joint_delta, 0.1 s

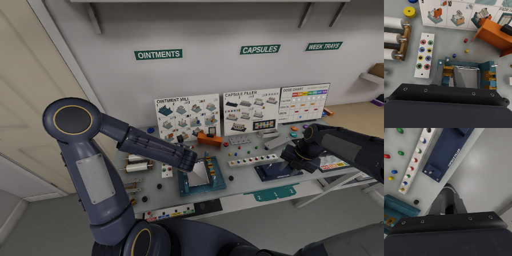R joints -2 13 -17 102 -18 61 24, 410 -340 174, 0 0 -100, -50 -87 0, 30. L joints 4 30 39 130 -89 60 118, 417 126 125, 52 20 -83, 36 -93 0, 23. Torso joints 587. Base. Camera 54 14 706, 71 13 -69, 18 -98 0

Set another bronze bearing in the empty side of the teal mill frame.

L500503497505492498508478 B500500500
